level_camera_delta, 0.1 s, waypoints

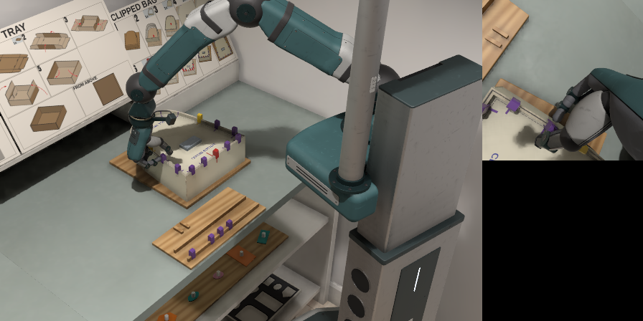R -215 1077 1413, 42 82 38, -67 56 -49, 18, tips 21 6 125, 20 38 112, 5 40 64. Base. Camera 1979, 0 60 80, 100 -1 0

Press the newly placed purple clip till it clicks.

R500491500500499500498t499502500i500500500m500500500 B499500500
